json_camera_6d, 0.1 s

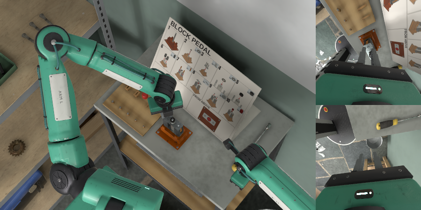R 276 237 1683, 5 40 91, 65 -71 27, 29. L 31 31 1850, 7 40 91, 97 -24 3, 16. Base. Camera 1857, -7 -40 -91
{"right": {"position": [0.276, 0.237, 1.683], "rotation": [-0.755, -0.584, 0.300, 0.654, -0.706, 0.271], "gripper": 0.029}, "left": {"position": [0.031, 0.031, 1.850], "rotation": [-0.229, -0.885, 0.405, 0.971, -0.236, 0.033], "gripper": 0.016}, "base": [0.000, 0.000, 0.000]}

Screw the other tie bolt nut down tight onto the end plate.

{"right": {"position": [0.276, 0.237, 1.684], "rotation": [-0.755, -0.583, 0.301, 0.654, -0.706, 0.272], "gripper": 0.029}, "left": {"position": [0.031, 0.034, 1.861], "rotation": [-0.410, -0.823, 0.393, 0.910, -0.400, 0.110], "gripper": 0.016}, "base": [0.000, 0.000, 0.000]}
